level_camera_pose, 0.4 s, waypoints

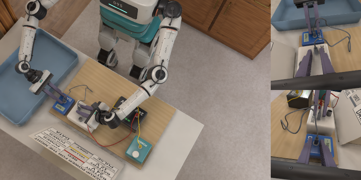R -286 1585 515, 69 59 -42, -52 0 -85, 24. L -182 1557 450, -64 67 38, 52 1 85, 24. Base. Camera 2467, 6 94 34, 100 -6 0
R429896379569559458448500415024 L454889362436567538552501585024 B500500500

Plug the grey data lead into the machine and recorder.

R422884385565562455443500418024 L463880359436569534547500588024
